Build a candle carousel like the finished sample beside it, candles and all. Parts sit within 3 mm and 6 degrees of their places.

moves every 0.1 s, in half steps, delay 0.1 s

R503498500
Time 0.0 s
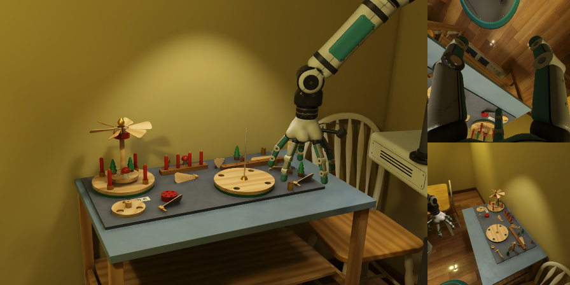C519 R563630570500600500402500479158t500410647i585472647m553573647r447573647l415472647e635495564

R505500504t500504500i496501500m498497500r502497500l504501500
R508500509t500507500i493502500m496494500r504494500l507502500
R512502520t500510500i491503500m494492500r506492500l509503500
R517502530t500510500i490503500m494491500r506491500l510503500
R520504535498500499500t500509500i490503500m494491500r506491500l510503500
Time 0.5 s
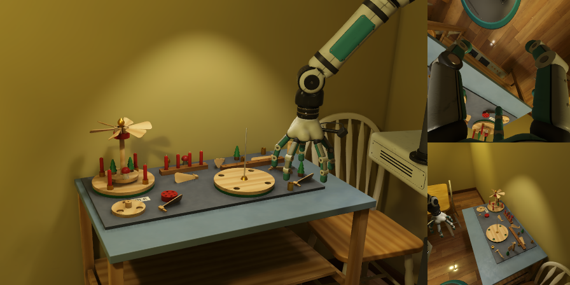C519 R564630573500600500402500479146t500419647i577475647m548566647r452566647l423475647e635495565

R522504536t500506500i490504500m494491500r506491500l510504500
R522506536t500505500i490504500m493491500r507491500l510504500
R522504536t500505500i490504500m493491500r507491500l510504500
R523504538501500498500t500507500i490503500m493491500r507491500l510503500
R523504538t500508500i489503500m493491500r507491500l511503500
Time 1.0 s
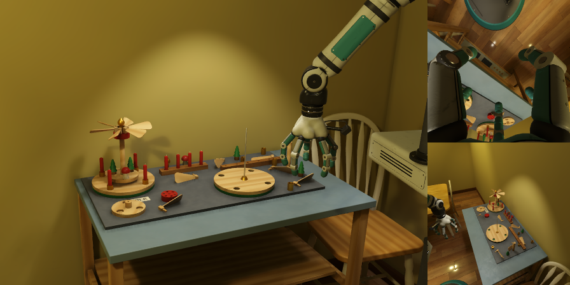C519 R570632583501600499402501479117t500429647i562480647m538552647r462552647l438480647e637494568

R523506538t500508500i489503500m493491500r507491500l511503500
R522504536500500500500t500508500i489503500m493491500r507491500l511503500
R522504536t500509500i489504500m493491500r507491500l511504500
R522504536t500509500i489504500m493490500r507490500l511504500
R523504538t500509500i489504500m493490500r507490500l511504500
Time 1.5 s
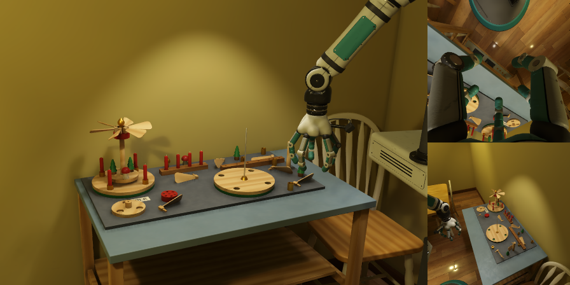C519 R575634593502600499402501479087t500442647i547485647m528539647r472539647l453485647e638494571

R523504538500500497500t500510500i488504500m493490500r507490500l512504500
R523504538t500510500i488504500m493490500r507490500l512504500
R522506536500500500500t500511500i494502500m497495500r503495500l506502500
R523506535t500511499i494502499m497495499r503495499l506502499
R525504536t500511499
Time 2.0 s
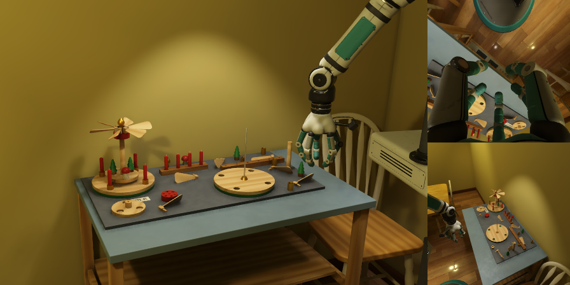C519 R581635603502600498402502479057t500457647i532490647m520527647r480527647l468490647e639494575

R525504536t500503499
R523504535t500506498i489503496m493491496r507491496l511503496
R522504536t500501500i499500500m499500500r501500500l501500500
R523504538t500503501m501501501r499501501
R525504536t500502501m503504502r497504502
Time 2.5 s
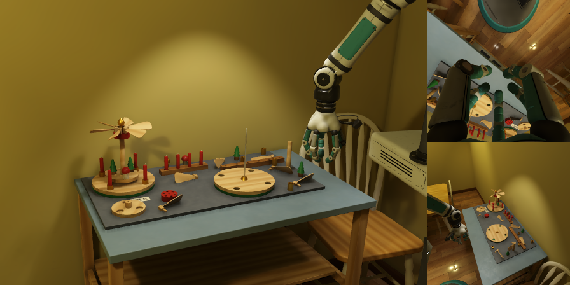C519 R587637613502600498402502479042t500466646i526492645m516522645r484522645l474492645e640495579

R523504535t500501501i502500501m501501501r499501501l498500501
R523504535t500506497i491503496m494492496r506492496l509503496
R525504536t500502500i501500500m500501500r500501500l499500500
R525502536
R523502535502500501500
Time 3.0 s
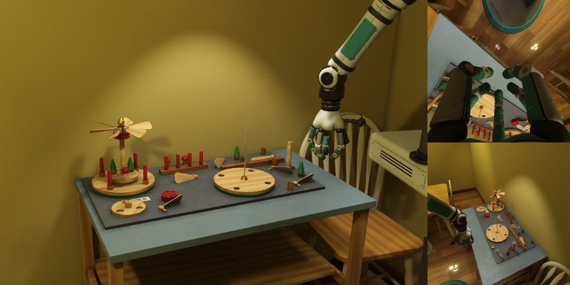C519 R593638623502600498402502479039t500470645i525492645m515521645r485521645l475492645e641496583

R524504533
R526506534
R525504536
R523502535
R524502533502500501500
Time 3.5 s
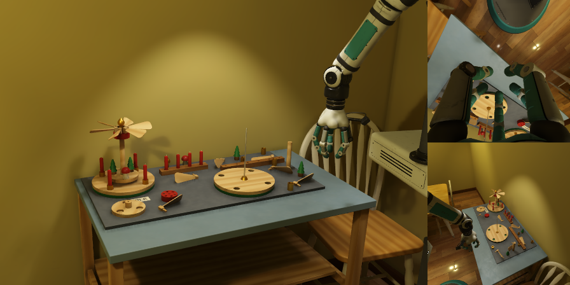C519 R599640633502600499402501479045t500469646i529491646m518525646r482525646l471491646e642497588

R526504534
R526504534
R523504535502500501500
R523504535
R524502533
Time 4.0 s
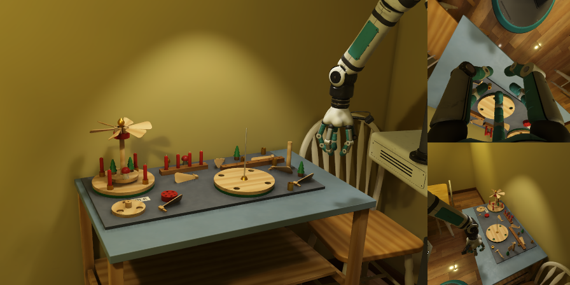C519 R605641643501600499402500479045t500469646i529491646m518525646r482525646l471491646e643498593

R521502525
R514502517502500501500
R508500509
R505498504
hold
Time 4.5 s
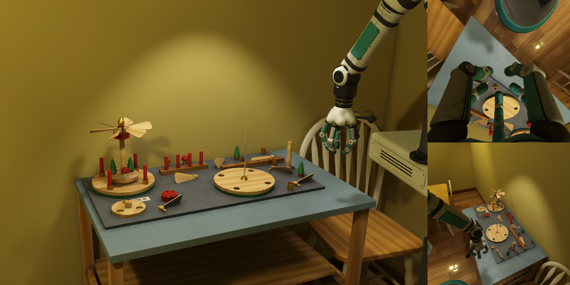C519 R609642649500600500402500479045t500469646i529491646m518525646r482525646l471491646e644499596

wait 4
R504496498
R505496497
hold
hold
hold
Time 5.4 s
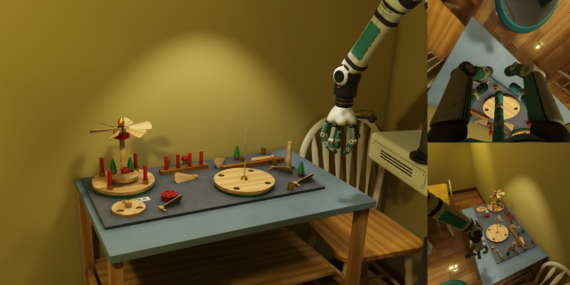C519 R609642648500600500402500479045t500469646i529491646m518525646r482525646l471491646e644499596

B503503500
B511512500
B520524501
B529535501
B535541501
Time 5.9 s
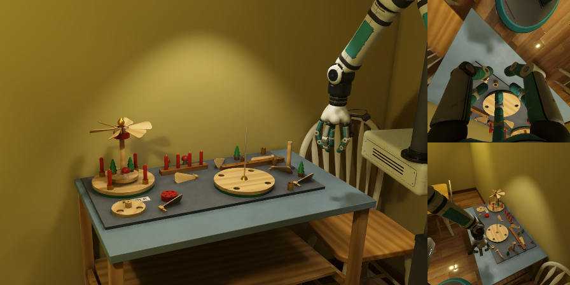C519 R602641652500600500402500479045t500469646i529491646m518525646r482525646l471491646e639499599

B537543501
B535541501
B530535500
B523526500
B513514500
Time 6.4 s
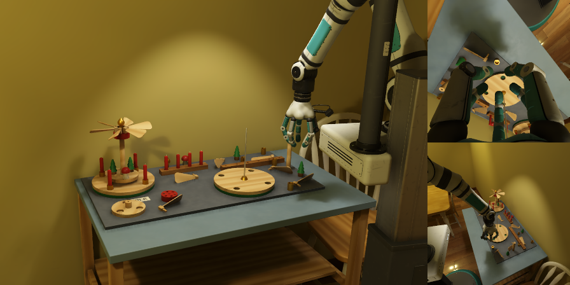C519 R576642666500600500402500479045t500469646i529491646m518525646r482525646l471491646e613499613

hold
hold
hold
hold
hold
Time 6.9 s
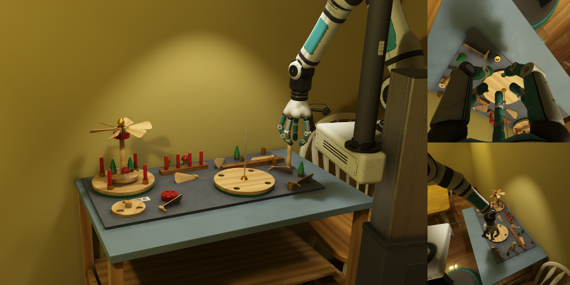C519 R575642667500600500402500479045t500469646i529491646m518525646r482525646l471491646e610499615

hold
hold
hold
hold
R501504498e499508502
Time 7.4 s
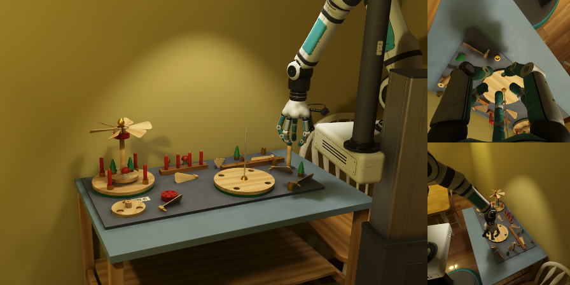C519 R574642667500600500402500479045t500469646i529491646m518525646r482525646l471491646e609499615

R501518498e499520502
R501532498e500534500
R503542500e499542502
R504550498e495546506
R504546498e496544505
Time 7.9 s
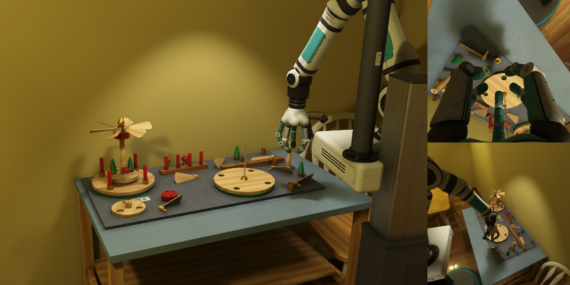C519 R574650667500600500402500479045t500469646i529491646m518525646r482525646l471491646e609505616

R503540497e499542502
R501536498e500540500
R501538498e500540500
R501538498e500542500
R503540500e500542500
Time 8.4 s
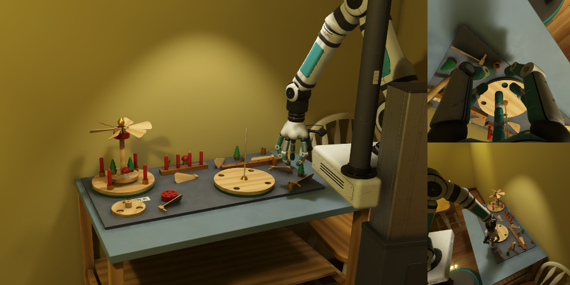C519 R574662667500600500402500479045t500469646i529491646m518525646r482525646l471491646e608517616

R503540500e500542500
R501540498e500542500
R501538498e500542500
R503534497e503538497
R504524498e505534491
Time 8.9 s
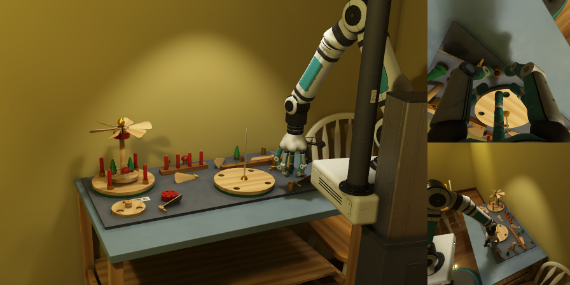C519 R574673667500600500402500479045t500469646i529491646m518525646r482525646l471491646e608528616

R503510500e505520494
hold
R501498498
hold
hold
hold
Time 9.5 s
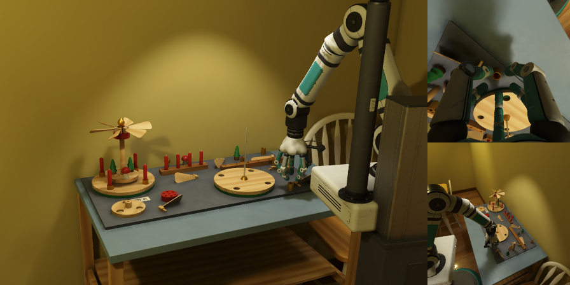C519 R574675667500600500402500479045t500469646i529491646m518525646r482525646l471491646e609533615

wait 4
R502508501t500503500i498501500m499497500r501497500l502501500
R501520506t500505500i496501500m498496500r502496500l504501500
R501532506
R501538506t500505500i496501500m497496500r503496500l504501500
R502530504t500505500i496501500m497496500r503496500l504501500
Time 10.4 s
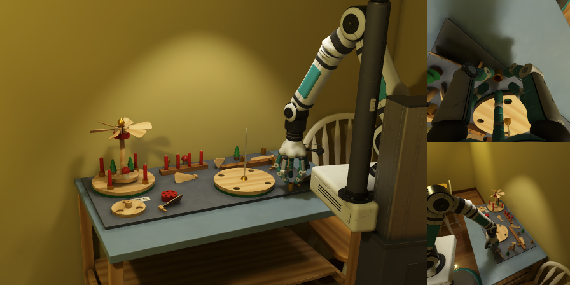C519 R574680668500600500402500479038t500474646i526491646m516522646r484522646l474491646e607535618

R503520500t500505500i496501500m497496500r503496500l504501500
Rt500505500i496501500m497496500r503496500l504501500
Rt500505500i496501500m497496500r503496500l504501500
R501498498t500505500i496501500m497496500r503496500l504501500
Rt500505500i496502500m497496500r503496500l504502500
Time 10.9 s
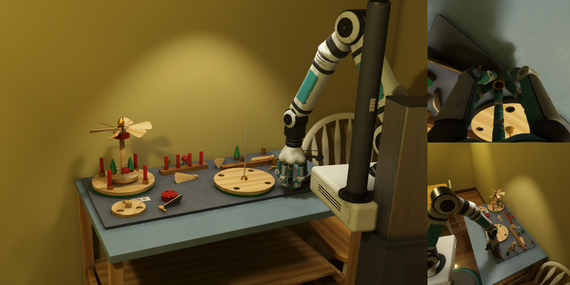C519 R574685669500600500402500479024t500481647i521493646m512517647r488517647l479493646e605537622

Rt500505500i496502500m497496500r503496500l504502500
Rt500500499i496502500m500500499r500500499l504502500
Rt500499499i495501500m500500499r500500499l505501500
R503498500i499500500l503501500
R503486500t500507498i495501497m495493497r505493497l505501497
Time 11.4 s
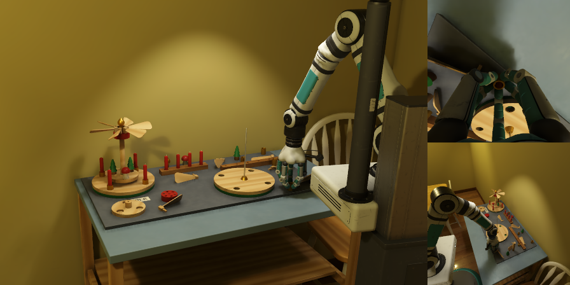C519 R574685669500600500402500479020t500483647i517495647m511515647r489515647l483495647e605537622

R501474498t500511495i489503493m491488493r509488493l510503493
R501468498t500513494i485505491m489485491r511485491l515505491
R501470498
R501480498l513504492
hold
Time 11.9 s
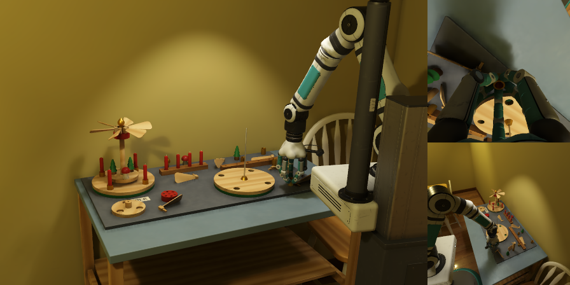C519 R573679669500600500402500479017t500485646i515495646m511514647r490513647l485495646e608535618

hold
hold
R504498498
hold
hold
hold
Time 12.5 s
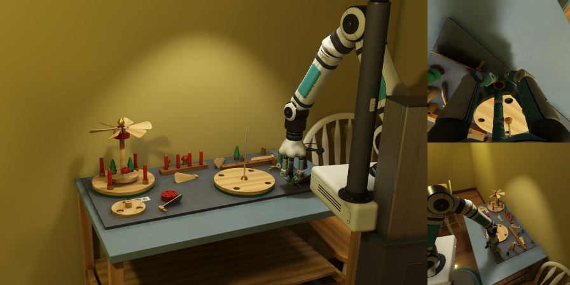C519 R574678669500600500402500479016t500485646i515495646m511513647r490513647l485495646e608534618

R483492502500502500500
R461486504498504499500t500512494i487504492m489486490r511487490l512505493
R432486506498506496500
R414490507498508496500
R424496504501508498500
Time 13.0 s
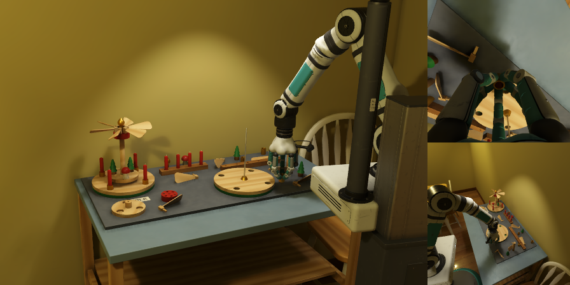C519 R563676670502600499402502482016t500485647i515495646m511513647r490513647l485495646e604536618

R449502502
R477502499502502501500
hold
R501498498
Rt500512493i488504493m488486490r512487490l512504494
hold
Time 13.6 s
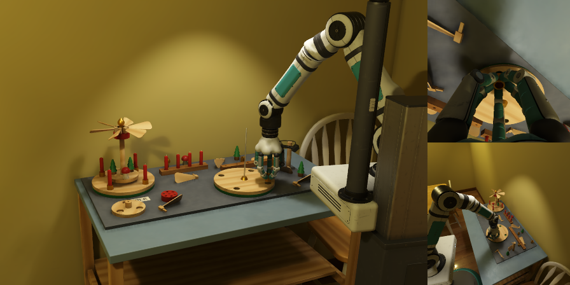C519 R553677671503600500401503486016t500485647i515495646m511513647r490513647l485495646e598539619

hold
R503500500
R503504500
R501508498
R501510498
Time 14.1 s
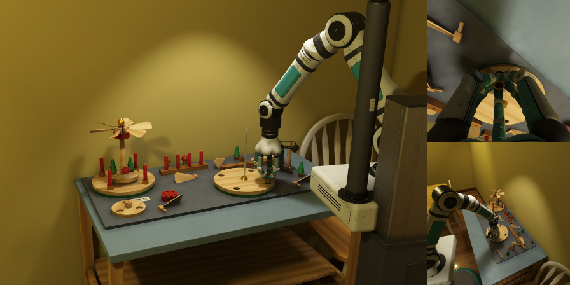C519 R553677671503600500401502485016t500485646i515495646m510514647r490513647l485495646e598539620

R501510498
R503508500
R503508500
R501508498
R501508498
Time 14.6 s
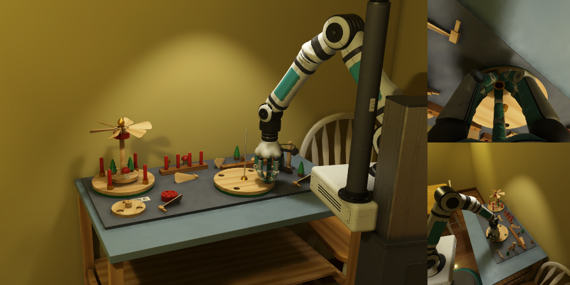C519 R553681671503600499401502485016t500485646i515495646m510514647r490513647l485495646e596541621

hold
Rt500513493i489504494m487486490r511486490l511503494
hold
hold
hold
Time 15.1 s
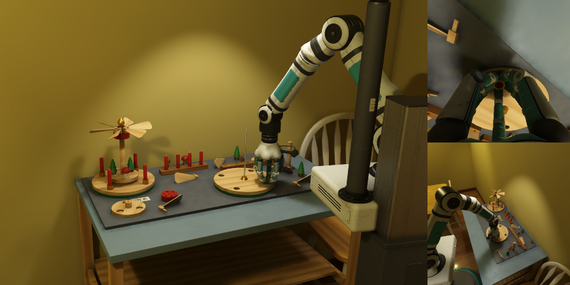C519 R553682671502600500401502485016t500485647i516495646m510514647r490513646l485495646e596541622

Rt500507496i493502497m493492494r507492495l506502497
R501498498t500501500i499500500m499499500r501499500l501500500
Rt500499500i501500500m500501500r500501500l499500500
Rm500501500r500501500
Rt500499499i501500499m500501499r500501499l499500499
R503498500m501501499r499501499
R503494500t500496499i504499499m503504499r497504499l496499499
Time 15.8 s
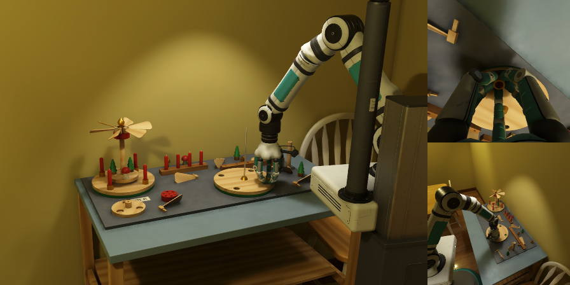C519 R553682671503600500401502485021t500483647i518494646m511515647r489515647l483494646e596541621

R502488501t500491500i508498500m505507500r495507500l492498500
R500474513502498501500i508497500m504506500
R496462533503496503500i505498501m502503501r497504501l494498501
R489462564505494504500m500501500r499501500
R480472590505492504500
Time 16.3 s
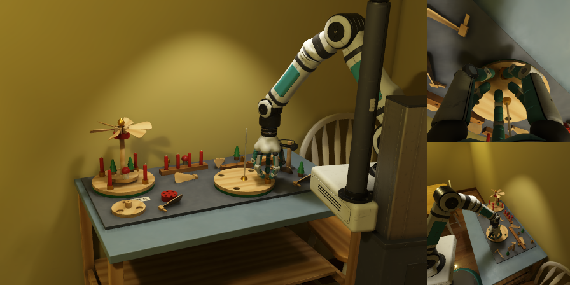C519 R552676676501600501401501483037t500474647i525492646m516522647r484521647l476492646e597540621

R474488606503492503500
R471500614502490501500
R471506616502488501500
R470506615502488501500
R466502610502490501500
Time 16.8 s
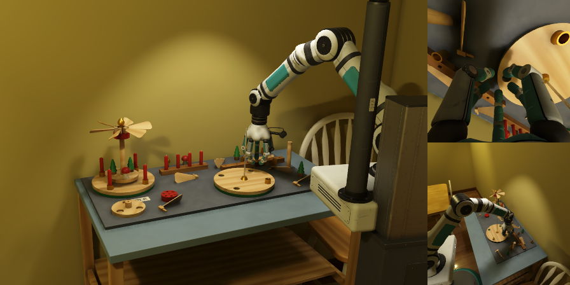C519 R544675706499600502403500474036t500474647i525492647m515521647r484521646l475492647e594552634

R463500604502490501500
R466500591500492500500
R470502577498494499500
R480500556497496500500
R489500535499496502500
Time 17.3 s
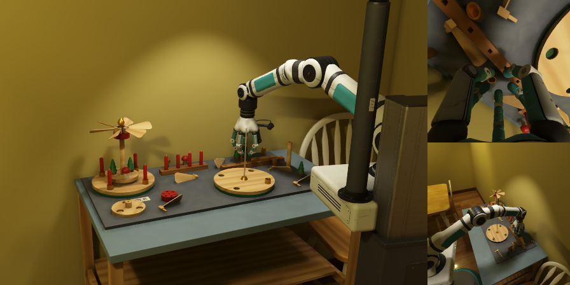C519 R535676731500600500406500467036t500474647i525492647m515521647r484521646l475492647e588576649

R496498517
hold
hold
hold
hold
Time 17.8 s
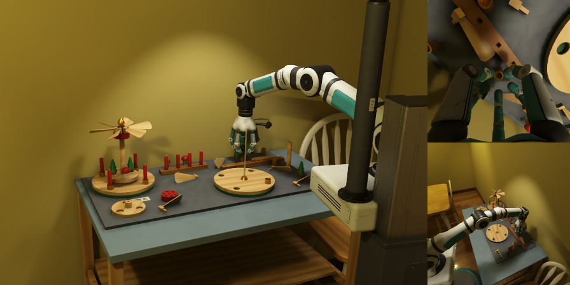C519 R534676735500600500406500466036t500474647i525492647m515521647r484521646l475492647e587584652

R501508498t500502500i497501500m499498500r501499500l502501500
R501518498t500505500i495502500m497496500r503497500l505501500
R501528498i495502500m497496500
R501532498501500498500t500505500i495502500m497496500r503496500l505502500
R501528498t500505500i495502500m497495500r503496500l505502500
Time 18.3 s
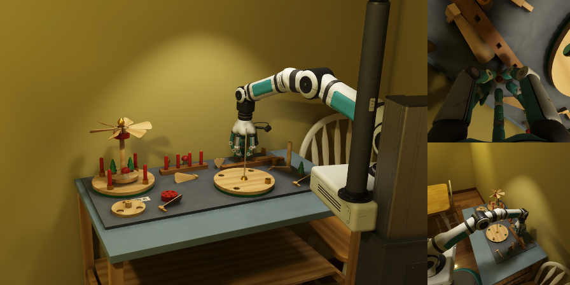C519 R534681735500600500406500466029t500478647i521493647m513518647r487519646l479493647e587587652

R501518498t500505500i495502500m497496500r503496500l505502500
Rt500505500i494502500m497495500r503496500l505502500
Rt500505500i494502500m497495500r503496500l505502500
Rt500501499i498500499m499498499r501499499l502501499
Rt500505497i492502495m495493495r504494496l508502495
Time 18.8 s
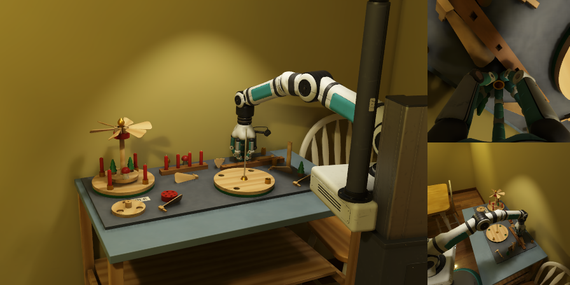C519 R534685735501600500406501466019t500483648i516495648m510514648r489515648l483495648e586589653

R503486497t500509494i487504491m492489491r507489492l513504491
R503472497t500511494i484505490m490486490r509487491l516505490
R501464498i485505491r509488492
R503468500m491488491
R503480500
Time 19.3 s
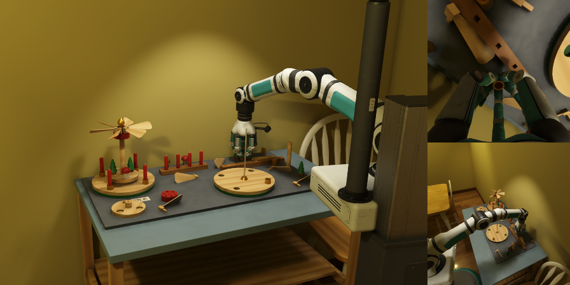C519 R534680735501600500406501466017t500484646i515495646m510513646r490513646l484495646e586587652

hold
hold
hold
hold
R505490478498500499500
R509486458497502497500
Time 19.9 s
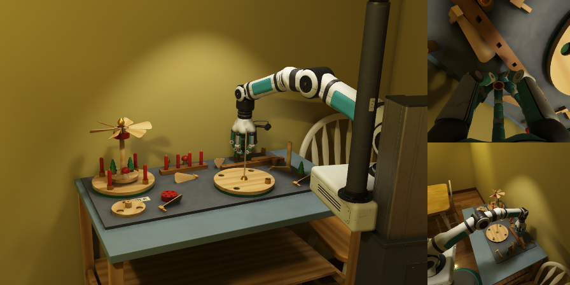C519 R534678734501600500406501466017t500484646i515495646m510513646r490513646l484495646e586586652

R513482431495504496500
R517484408494506495500m490488492r510489492
R518488393497506497500
R524496390500506500500
R521502406502504501500
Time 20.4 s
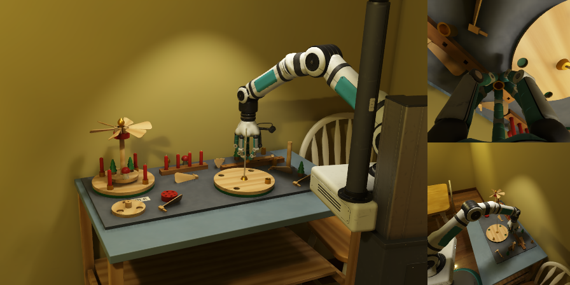C519 R537675712503600497405502470017t500484646i515495646m510513646r490514646l484495646e588566643

R516506433503504503500
R509506464
hold
R501498498
hold
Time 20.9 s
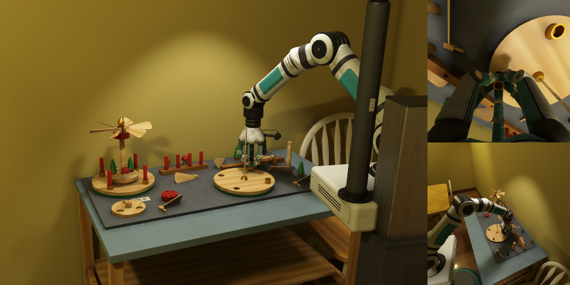C519 R540677700502600499404502472017t500484646i515495646m510513646r490514646l484495646e590555635

hold
hold
R501500498
R501506498
R500508500
R500508500
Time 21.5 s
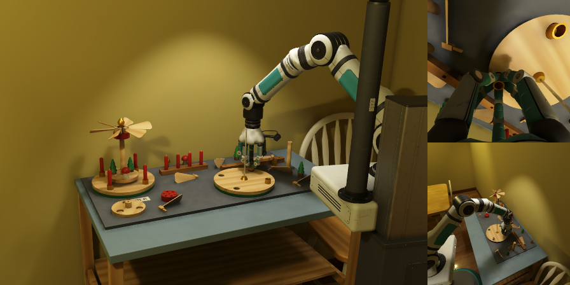C519 R539678700502600499404502472017t500484646i515495646m510513646r490514646l484495646e590556635

R501508498
R503510497
R503510500
R503510500
R501506498
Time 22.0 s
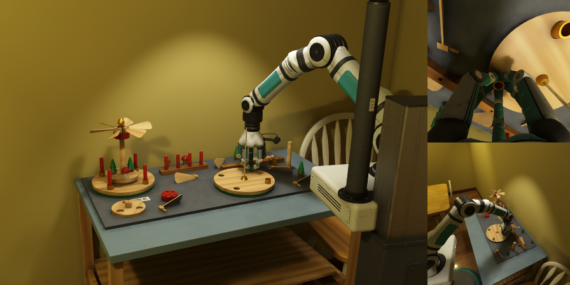C519 R539681700502600499404502472017t500484646i515495646m510513646r490514646l484495646e589557636

R501502498
hold
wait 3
Rt500506497i491504495m493492495r507493495l510504495
Rt500502499i498501499m498498499r502498499l502501499
Rt500499500i501500500m500501500r499500500l499500500
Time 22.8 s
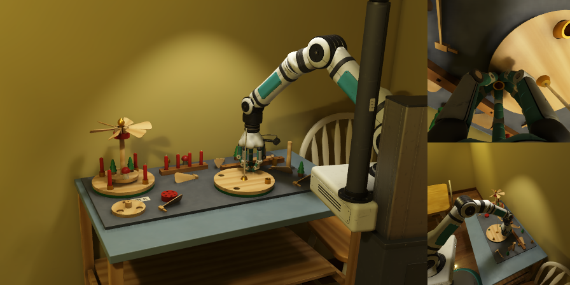C519 R539682700502600499404502472017t500484646i515495646m510513646r490514646l484495646e589558636

R503498497r499501500
Rt500499500m501501500l499500500
R501498498i501500500r500501500
R503494500t500496500i503499500m503503500r498503500l497499500
R503488503500498500500t500493500i509497500m505507500r496507500l492497500
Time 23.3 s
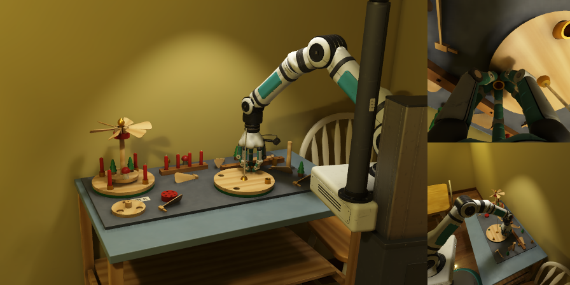C519 R539682700502600499404502472021t500482647i517495647m511515647r489515646l483494647e589558636

R504476514498496499500t500490500i511496500m507509500r494509500l489496500
R509466530496490499500t500490500i510497500m506508500r494508500l490497500
R525468557494480498500i506498500r496505500l494498500
R543476580496472499500
R561488592503468503500m500501500
